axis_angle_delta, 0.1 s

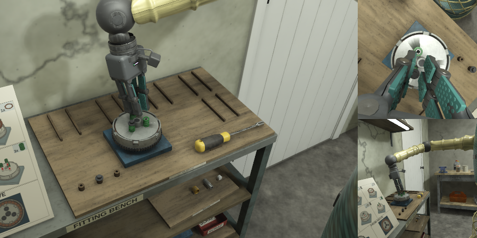R 735 -32 133, -22 -6 -97, -28 96 0, 16. Base. Camera 105 406 747, 56 -52 -65, -64 -77 6

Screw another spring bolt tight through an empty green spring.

position: 0.3 -0.5 0.0; rotation: 0.00 -0.02 1.00 28.0
base: 0.0 0.0 0.0
